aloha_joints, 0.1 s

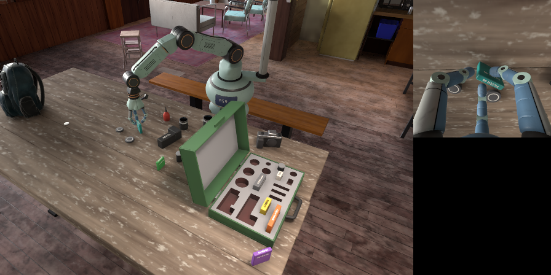R joints 43 56 64 7 54 -87, 448 -449 63, 0 0 -100, 77 64 0, 32, tips 0 -24 146, 21 12 147, -21 12 146. Torso joints 275. Base. Camera 1625 212 921, -78 -17 -60, -22 98 1
[0.759, 0.978, 1.112, 0.118, 0.949, -1.520, 0.23, 0.000, -0.024, 0.146, 0.021, 0.012, 0.147, -0.021, 0.012, 0.146, 0.275, 0.000, 0.000, 0.000]

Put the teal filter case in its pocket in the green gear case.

[0.758, 0.986, 1.110, 0.118, 0.943, -1.520, 0.23, 0.000, -0.024, 0.146, 0.021, 0.012, 0.146, -0.021, 0.012, 0.147, 0.275, 0.000, 0.000, 0.000]
